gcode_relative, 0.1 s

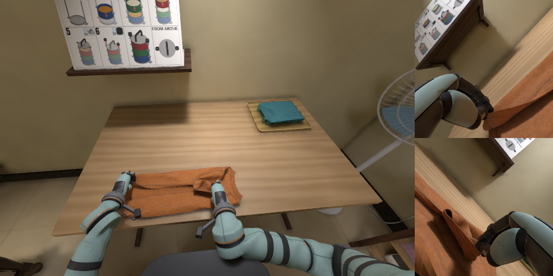R 367 -61 820, 47 0 -88, 88 0 47, 0, tips 12 48 96, 17 37 99, 4 39 96. L 441 253 810, 53 0 -85, -85 -1 -53, 0, tips 12 -47 96, 17 -38 98, 4 -37 95. Base. Head -5 42. Camera 131 -7 1383, 66 -7 -75, -9 -100 1

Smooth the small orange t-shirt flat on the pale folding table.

T1 G91 G1 X0.1 Y0.3 Z1.4 A0.0 B0.0 C0.0 S28.0
T2 G91 G1 X0.0 Y0.3 Z1.3 A0.0 B0.0 C0.0 S27.6
